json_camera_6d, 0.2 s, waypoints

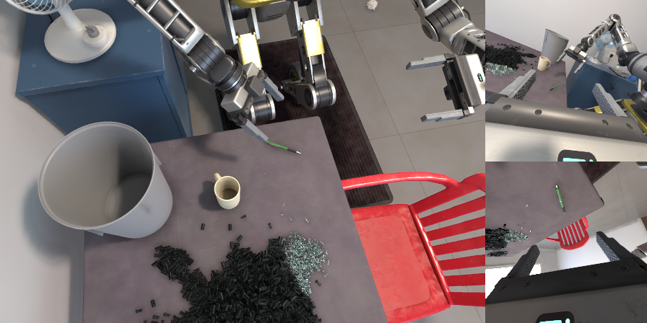R 65 -108 702, 66 51 55, 36 -86 36, 110. L 377 -149 624, -99 15 2, -14 -97 22, 110. Camera 1333, 0 -39 -92
{"right": {"position": [0.065, -0.108, 0.702], "rotation": [-0.658, 0.045, 0.752, 0.358, -0.859, 0.365], "gripper": 0.110}, "left": {"position": [0.377, -0.149, 0.624], "rotation": [-0.049, -0.212, -0.976, -0.139, -0.966, 0.217], "gripper": 0.110}}

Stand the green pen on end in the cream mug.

{"right": {"position": [0.065, -0.101, 0.719], "rotation": [-0.658, 0.045, 0.751, 0.358, -0.859, 0.365], "gripper": 0.110}, "left": {"position": [0.377, -0.142, 0.642], "rotation": [-0.049, -0.213, -0.976, -0.139, -0.966, 0.218], "gripper": 0.110}}
